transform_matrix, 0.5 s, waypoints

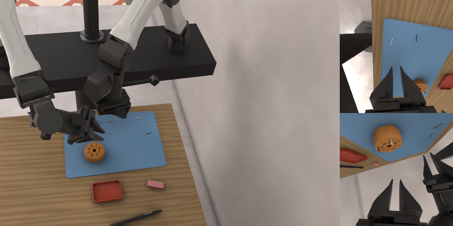R 451 -50 913, 13 90 -42, -90 29 33, 18. L 341 39 858, 7 -6 -100, 98 18 5, 20. Camera 1024 -131 1732, -58 28 -77, 28 95 14
right matrix: -0.415 -0.900 0.134 0.451 -0.338 0.290 0.895 -0.050 -0.844 0.327 -0.425 0.913; gripper: 0.018
left matrix: -0.172 0.983 0.065 0.341 0.983 0.176 -0.058 0.039 -0.069 0.054 -0.996 0.858; gripper: 0.020

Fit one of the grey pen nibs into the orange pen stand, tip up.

right matrix: -0.354 -0.935 -0.029 0.458 -0.280 0.076 0.957 -0.038 -0.892 0.346 -0.289 0.912
left matrix: 0.034 0.999 0.009 0.328 0.999 -0.034 0.000 0.009 0.000 0.009 -1.000 0.824
